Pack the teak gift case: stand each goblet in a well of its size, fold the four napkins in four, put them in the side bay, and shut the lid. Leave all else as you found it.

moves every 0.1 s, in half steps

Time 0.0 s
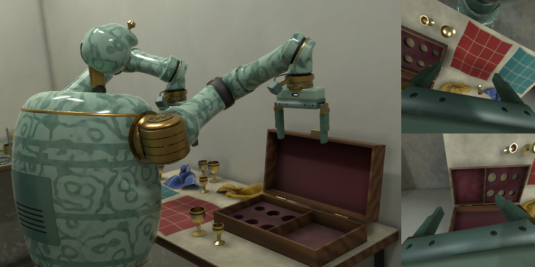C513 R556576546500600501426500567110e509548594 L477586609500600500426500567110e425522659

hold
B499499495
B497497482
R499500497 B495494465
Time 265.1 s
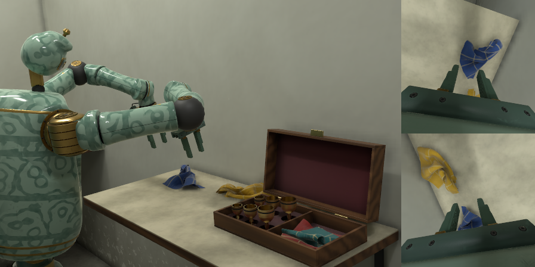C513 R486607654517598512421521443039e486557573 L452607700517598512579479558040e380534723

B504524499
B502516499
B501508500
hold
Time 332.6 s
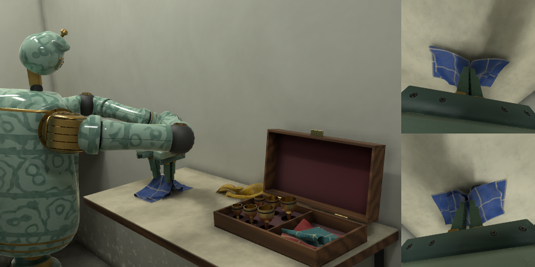C513 R460635676488598513424499435009e477579597 L448635690510598486577501563002e381567733

R500468500 L500468500
R500468500500502500500 L498468499
R500468500 L500468500
R500468500 L500468500
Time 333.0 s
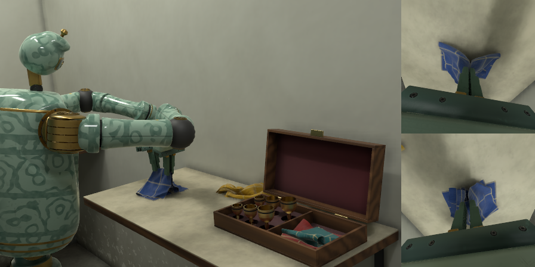C513 R460628676488598513423499436009e478575598 L448628690510598486577501563002e381563733

R500468500 L501468498
R500470500 L499468497
R500468500 L500468500
R501468498 L502468501
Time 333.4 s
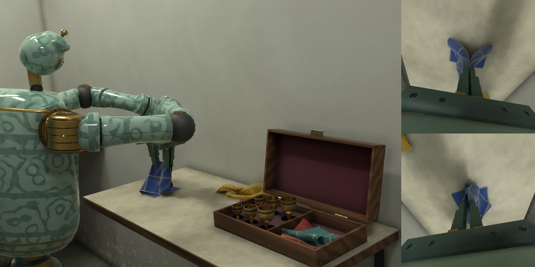C513 R460622676488598513423499436009e478571598 L448621690510598486577501563002e381559733

R504468497 L504470500
R505468498501500498500 L507468499503500499500
R507470499502500496500 L508468497505500496500
R510468498505502494500 L511468497505502494500
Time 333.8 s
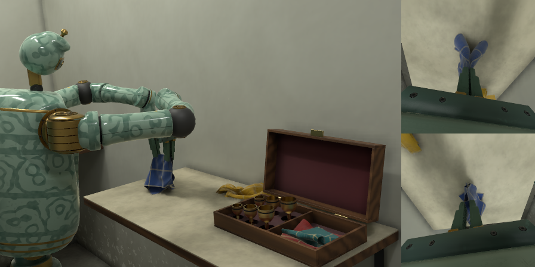C513 R462615676490598514423501436009e479567597 L450615690512599488577498563002e381555732

R510470498506502492500 L511470497506502492500
R513470497506502492500 L513472497506502492500
R513470497506502492500 L514470498506502492500
R515470497506502492500 L516470499506502492500
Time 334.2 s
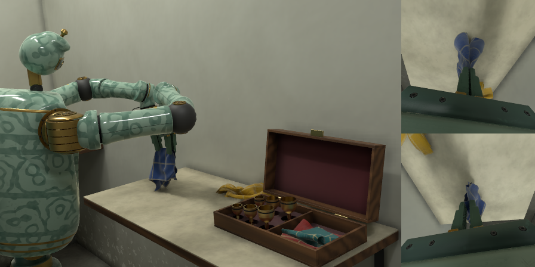C513 R465609676496598519423509437008e479563595 L453609689517598492578491562002e382551731

R515472497506502492500 L514472498506502492500
R514472498506502492500 L515472497506502492500
R513472497506504492500 L515472497506504492500
R515470497506504492500 L517470497506504492500
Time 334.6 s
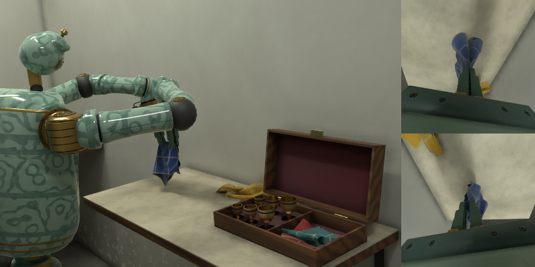C513 R468603675502597524422516440008e480560592 L457603689523597496579484559002e383548730

R515472497505502494500 L516470499506502492500
R513474497505502494500 L514474498506502492500
R511476497504502493500 L513478497504502493500
R508484497503500495500 L508484497503500495500
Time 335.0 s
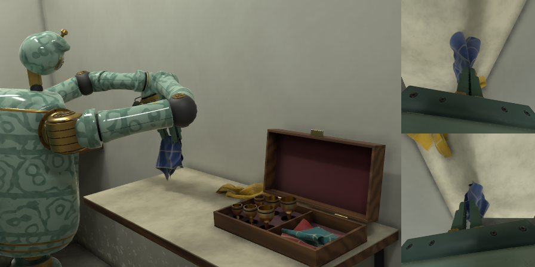C513 R471598675507596527422522441008e480557590 L460598689527596499579478558002e384545728

R504490500 L504490500502500496500
R500496500
L500498500
hold
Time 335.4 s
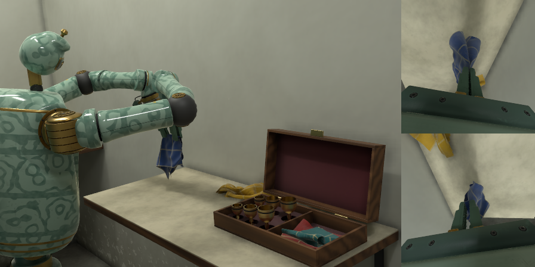C513 R471597675507596527422523441008e480557590 L460597689528596500578477558002e384545728

hold
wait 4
R500496496 L497496496
R499492493 L499492493
R497486487 L500486487499500502500
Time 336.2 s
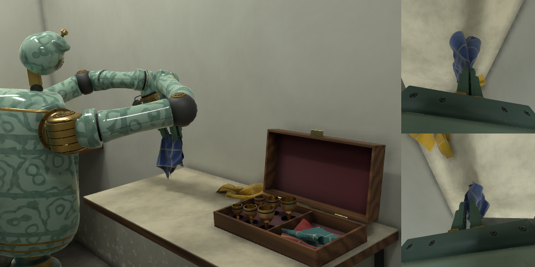C513 R471597674507596527422523441008e481556589 L460597688528596500578477558002e384544728

R497482483499502502500 L498480481
R500476478498502504500 L498476479499500502500
R500474473497500505500 L499474475498500504500
R498472472 L500474473498500504500
